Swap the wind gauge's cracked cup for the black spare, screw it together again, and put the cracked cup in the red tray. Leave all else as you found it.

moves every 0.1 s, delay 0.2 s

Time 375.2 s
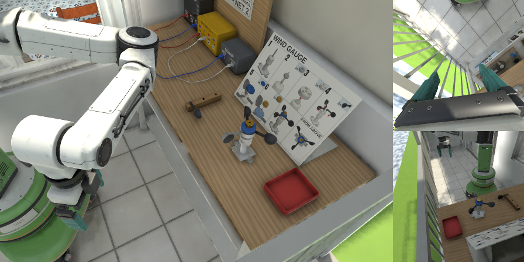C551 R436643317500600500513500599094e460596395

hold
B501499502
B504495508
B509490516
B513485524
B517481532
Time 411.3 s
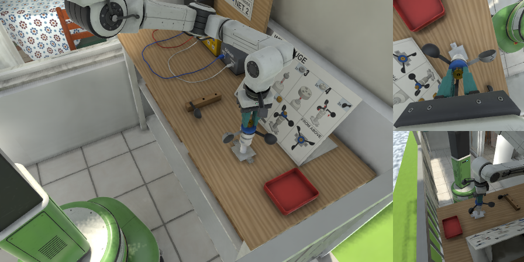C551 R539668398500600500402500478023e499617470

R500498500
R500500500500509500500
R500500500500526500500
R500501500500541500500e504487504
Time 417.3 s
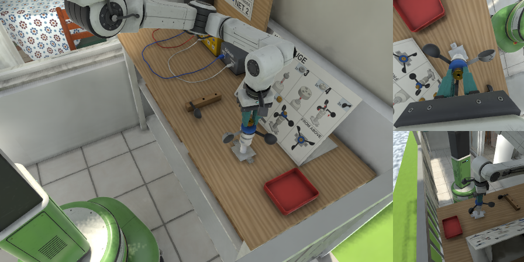C551 R539666398500600500402500479023e499615470

R490488518500503500500
R483494534500511500500e474493529
R477500547500520500500e461492537
R473508554500527500500e450493540
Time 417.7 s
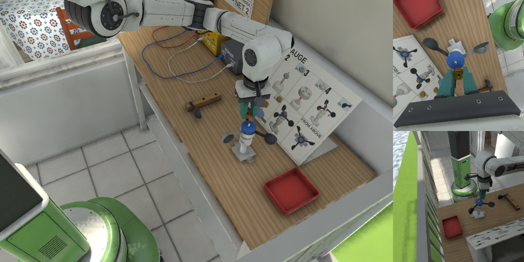C551 R536661403500600500402500482023e497614473

R472517553500531501500e446495536
R475528549500533501500e448496529
R478538543500533500500e453499521
R483548533500534500500e463504513
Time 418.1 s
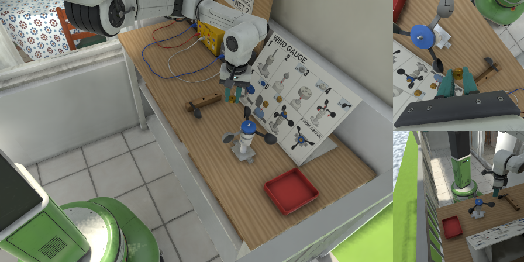C551 R525666425500600500402500522023e478611489

R487555524500533500500e475508505
R492557515500527500500e487512499
R495554509500520500500e494516495
R498543504500511500500e498515494
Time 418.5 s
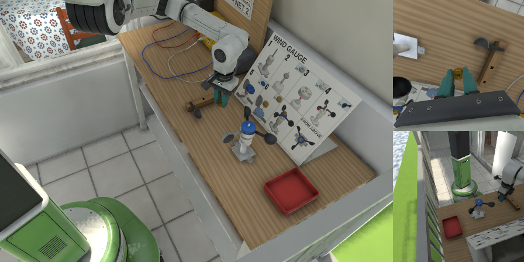C551 R519687438500600500423500564023e462612495

R499530501
R500518500501501499500
R500511500
R500505500500500500500
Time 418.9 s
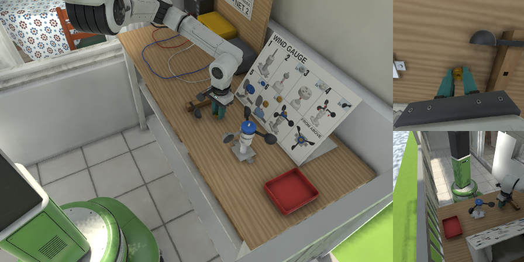C551 R518704440499600500433500574023e460619493

hold
hold
R500500500500500500515
R500500500500500500514
hold
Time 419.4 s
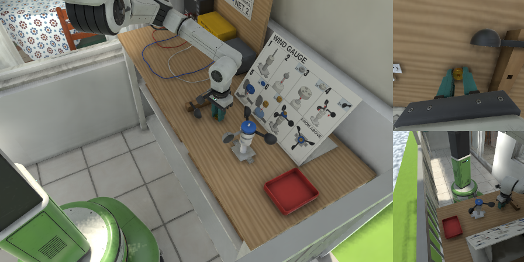C551 R518706440500600500433500574023e460620492

hold
hold
hold
hold
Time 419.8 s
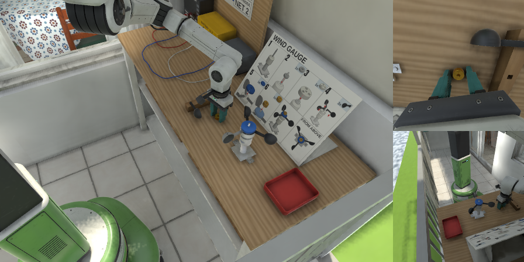C551 R518706440500600500433500574037e460620492

hold
R500491499
R500480499500501500529
R501463498500506500500
R503449495500513500500e510469511
R506441489500523500500e520461509
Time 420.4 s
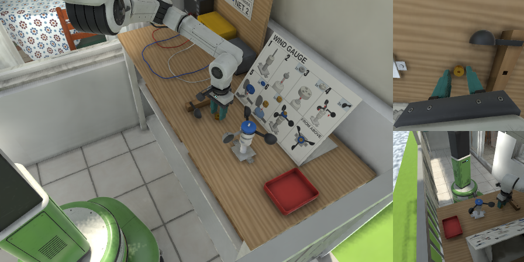C551 R518698439500600500435500576040e460616494

R510440481500532500500e529459504
R515446470500537500500e540463495
R520454460500539501500e550468486
R525466451500539501500
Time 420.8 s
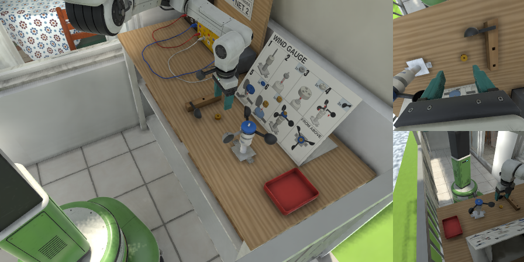C551 R521676434500600500465500594066e467604497

R528476446500537500500
R529487442500533500500
R528496444500527500500e551497457
R520510459499516500500e534504466
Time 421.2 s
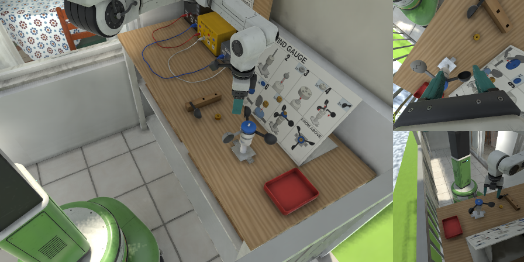C551 R532663413500600500519500598066e490594487

R511521478499506499500
R504523492500501499500
R501517497500500500460
R500509500500500500460
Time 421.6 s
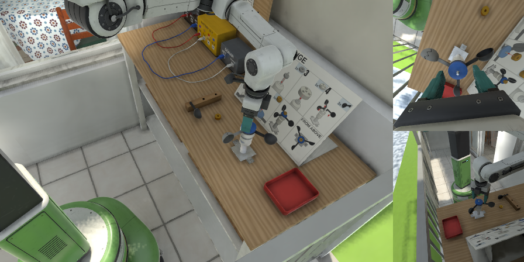C551 R539668398500600500539500592066e505596473

R499503501500500500460
hold
R500499500
R500499500500500500460
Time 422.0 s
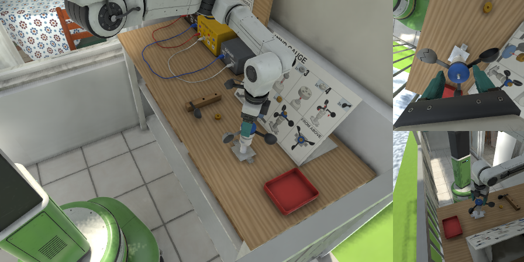C551 R539672398500600500539500592066e505599472

R500500500500500500460
R500500500500500500490
R500500500500500500490
R500499500500500500490
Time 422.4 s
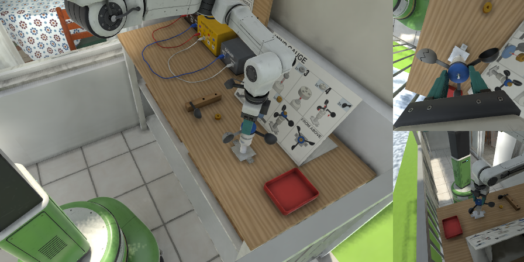C551 R539672398500600500539500592048e505599472

hold
hold
hold
hold
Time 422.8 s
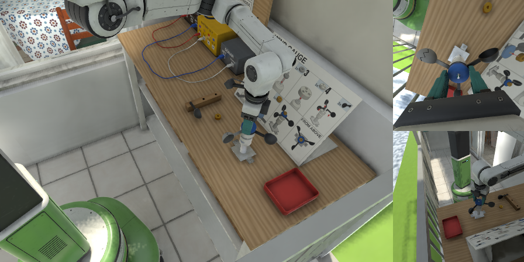C551 R539671398500600500539500592048e505599472

hold
R500492499
R500484499
R499477500
R497475502e499484506
R482480509500505500500e491485514
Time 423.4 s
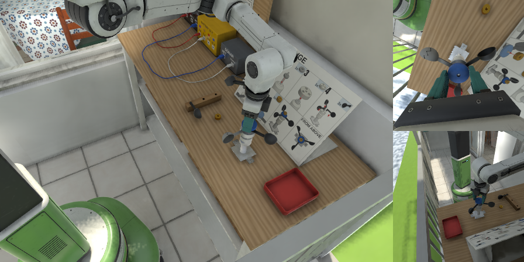C551 R539667398499600500539500592048e505597472

R464488516500512500500e480490523
R450500523500523500500e470494530
R444511525500533500500e465497531
R446525524500538501500e466502527
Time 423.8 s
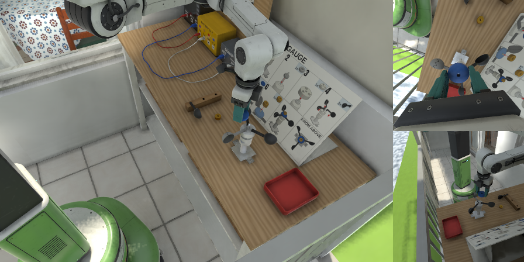C551 R529660403500600500550500587048e501592478

R452537521500539501500e470508520
R463549517500539501500e479513511
R472556512500538500500e489515504
R483560508500533500500
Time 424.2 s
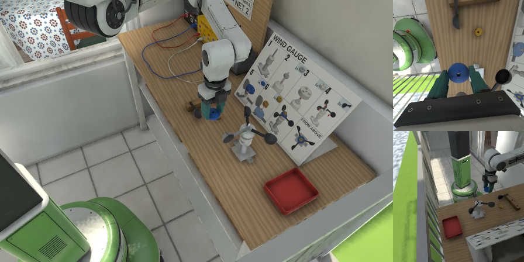C551 R508673412500600500588500548048e487592489

R490558504500526500500
R495547502500516500500
R498533501
R500520500
